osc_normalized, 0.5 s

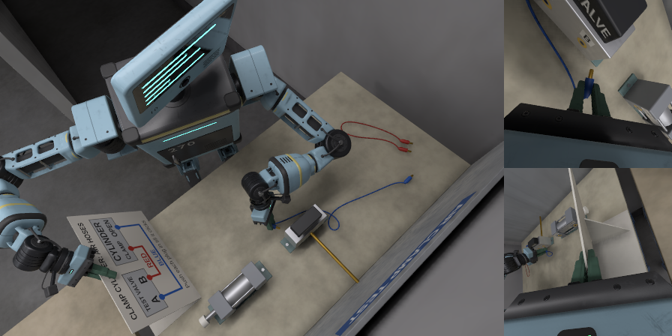R 432 -362 237, 45 58 -68, 29 -82 -50, 3. L 421 143 70, 41 7 -91, 74 -61 28, 14. Base. Camera 690 63 1134, -43 8 -90, 35 93 -8

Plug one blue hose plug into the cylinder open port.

[0.000, 0.000, 0.000, 0.000, 0.000, 0.000, 0.99, 0.250, -0.715, -0.035, -0.051, -0.081, -0.326, 1.00, 0.000, 0.000, 0.000]
